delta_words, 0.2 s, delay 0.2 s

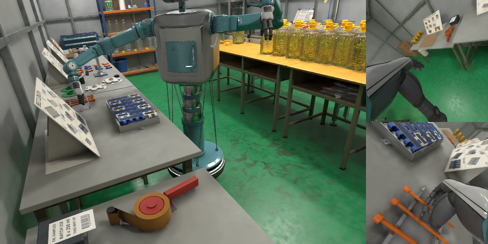R -637 497 1374, -8 98 16, 42 18 -89, 0, tips 17 35 106, 19 53 108, 7 44 68. L 374 176 1232, 0 100 0, 10 0 99, 96, tips 15 26 116, 21 -120 116, 4 -119 117. Base. Camera 1365, -3 43 90, 100 8 0

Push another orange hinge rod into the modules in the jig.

R right 53 up 46 near 14 cw 1t500502499i500499499m500500501 L right 0 tipaway 0t500500500i500500500m500500500
